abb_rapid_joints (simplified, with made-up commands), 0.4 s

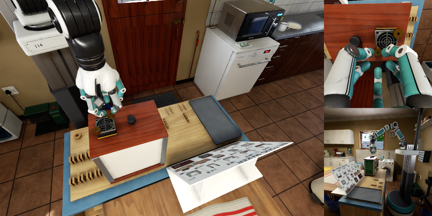R joints -6 29 96 0 55 167, 618 64 390, 0 0 -100, -94 -33 0, 36, tips 0 -26 146, 24 -8 147, 15 21 147, -15 21 146, -24 -8 146. Torso joints 987. Base. Camera 966 10 757, -51 39 -76, 57 82 4
MoveAbsJ [-6.4,29.3,95.7,0.1,55.1,167.0], v10, fine, tool0;
g_MoveTo 35.5;
Set_thumb [0.0,-25.6,146.4];
Set_index [24.4,-8.2,146.7];
Set_middle [15.4,20.8,146.8];
Set_ring [-15.0,20.8,146.4];
Set_little [-24.2,-7.8,146.2];
Set_torso [987.2];
Set_base [0.0,0.0,0.0];

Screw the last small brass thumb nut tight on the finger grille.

MoveAbsJ [-6.5,28.7,96.0,0.1,55.6,165.0], v20, fine, tool0;
g_MoveTo 36.8;
Set_thumb [0.0,-26.7,146.4];
Set_index [25.5,-8.3,146.7];
Set_middle [16.0,21.9,146.8];
Set_ring [-15.6,21.9,146.3];
Set_little [-25.4,-8.4,146.2];
Set_base [0.0,0.1,0.0];
